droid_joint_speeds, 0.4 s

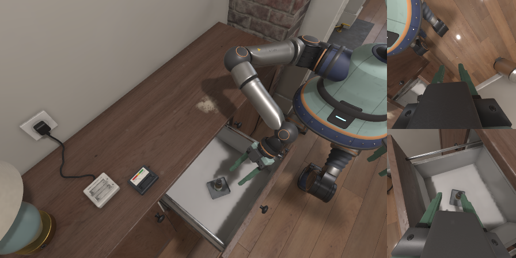R joints 104 33 -113 109 -123 81 -73, 534 -187 190, 58 -27 -77, -43 -90 0, 48. L joints 115 37 -81 114 118 -103 -133, 330 125 346, 0 1 -100, 58 82 0, 35. Torso joints 145. Camera 842 -100 932, -41 -38 -83, -63 78 -4

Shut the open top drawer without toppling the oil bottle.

[0.16, -0.31, 0.27, -0.21, 0.39, 0.07, -0.29, 1.00, 0.00, 0.00, 0.00, 0.00, 0.00, 0.00, 0.00, 0.56, 0.001]
